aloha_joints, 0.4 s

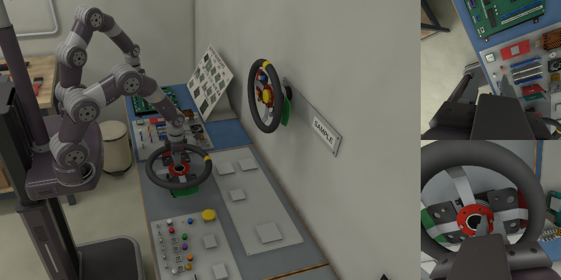R joints -19 27 33 88 1 32 -160, 441 -59 966, 0 1 -100, 3 100 1, 15. L joints 37 13 18 112 0 37 23, 333 393 1063, 1 0 -100, 87 -50 1, 46. Torso joints 785. Base. Camera 247 -1178 1951, 23 76 -61, 96 -28 2
[0.643, 0.229, 0.306, 1.961, 0.005, 0.637, 0.398, 0.49, -0.324, 0.464, 0.574, 1.543, 0.013, 0.552, -2.795, 0.16, 0.785, 0.000, 0.000, 0.000]

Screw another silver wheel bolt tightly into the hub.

[0.641, 0.226, 0.306, 1.963, 0.004, 0.636, 0.401, 0.49, -0.320, 0.470, 0.568, 1.543, 0.019, 0.558, -1.895, 0.00, 0.785, 0.000, 0.000, 0.000]
